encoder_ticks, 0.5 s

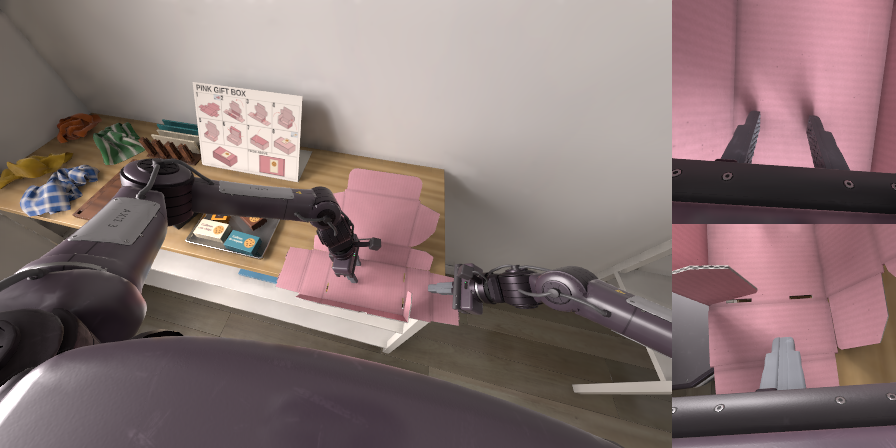R joints 59 71 -98 107 -31 7 27, 410 -198 905, 17 57 -80, 98 -5 17, 0. L joints 71 29 -104 92 -51 -8 57, 429 20 877, 0 -31 -95, -100 2 0, 46. Torso joints 853. Base. Head 12 55. Camera 123 14 1553, 56 12 -82, 21 -98 0
2723,2857,938,3264,1700,2126,2358,0,2851,2373,865,3090,1468,1952,2696,46,853,0,0,2048,2185,2673

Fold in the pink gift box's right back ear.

2844,2663,913,2912,1505,2368,2324,0,2844,2371,859,3086,1475,1947,2691,46,850,0,0,2048,2185,2673
